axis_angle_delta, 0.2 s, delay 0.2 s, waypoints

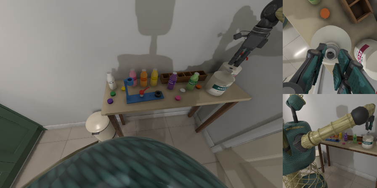R 841 -198 244, -1 0 -100, 97 -26 -1, 25. Base. Camera 119 37 536, 58 32 -75, 49 -87 0

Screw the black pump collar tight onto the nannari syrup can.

position: -8.9 11.9 2.2; rotation: 0.04 -0.01 1.00 8.5; gripper: 4.1
base: 0.0 0.0 0.0
